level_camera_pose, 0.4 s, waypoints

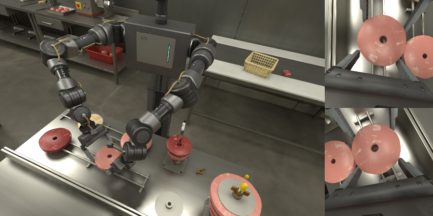R -224 744 506, 41 87 -28, -57 0 -82, 105. L -138 744 446, -40 87 27, 57 1 82, 104. Base. Camera 841, 6 66 75, 100 -9 0
R444686377541587472443500418105 L466686362460587527557501582104 B500500500

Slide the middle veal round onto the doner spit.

R473659372541587472443500418103 L493659358459587528557501582102
